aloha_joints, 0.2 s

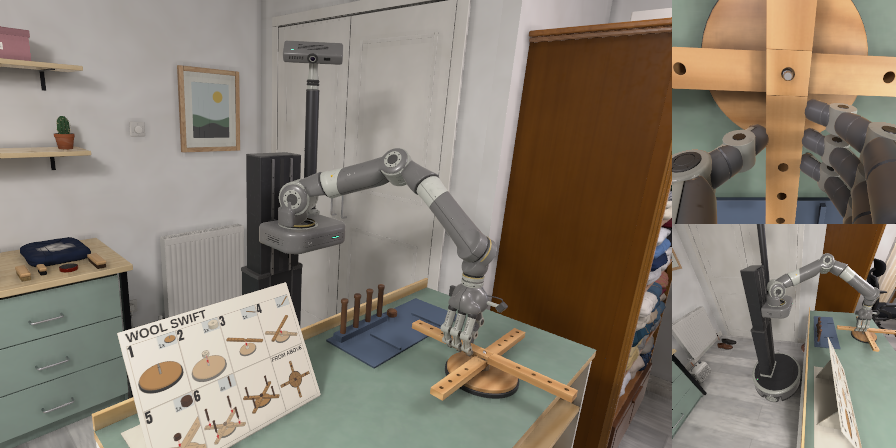R joints -28 64 -39 71 22 67 56, 742 67 83, 2 -2 -100, -1 -100 2, 30, tips 0 -27 175, 30 26 178, 0 27 178, -30 27 178. Torso joints 851. Base. Camera 1265 -997 710, -69 68 -25, 70 72 4
[-0.484, 1.120, -0.681, 1.236, 0.383, 1.177, 0.985, 0.20, 0.000, -0.027, 0.175, 0.030, 0.026, 0.178, 0.000, 0.027, 0.178, -0.030, 0.027, 0.178, 0.851, 0.000, 0.000, 0.000]

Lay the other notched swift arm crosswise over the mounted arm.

[-0.488, 1.114, -0.681, 1.248, 0.388, 1.167, 0.985, 0.10, 0.000, -0.005, 0.167, 0.030, 0.013, 0.174, 0.000, 0.015, 0.174, -0.030, 0.015, 0.174, 0.851, 0.000, 0.000, 0.000]
